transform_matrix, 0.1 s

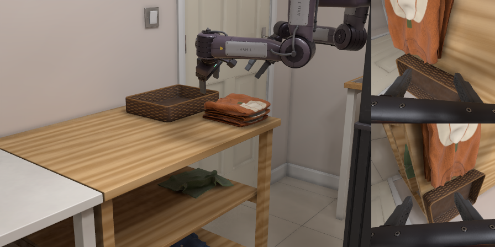R 475 -157 986, 37 46 -81, 0 87 50, 78. L 473 133 986, 37 -47 -81, -1 86 -50, 77. Base. Camera -591 1471 1341, 63 -72 -29, -75 -66 -1
right matrix: -0.931 -0.004 0.366 0.475 0.179 0.868 0.463 -0.157 -0.319 0.497 -0.807 0.986; gripper: 0.078
left matrix: -0.931 -0.006 0.366 0.473 -0.189 0.864 -0.466 0.133 -0.314 -0.503 -0.805 0.986; gripper: 0.077
base: 0.000 0.000 0.000

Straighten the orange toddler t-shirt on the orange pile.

right matrix: -0.916 -0.005 0.401 0.465 0.196 0.867 0.459 -0.166 -0.350 0.499 -0.793 0.996; gripper: 0.081
left matrix: -0.917 -0.003 0.400 0.463 -0.203 0.865 -0.458 0.142 -0.345 -0.501 -0.794 0.996; gripper: 0.081
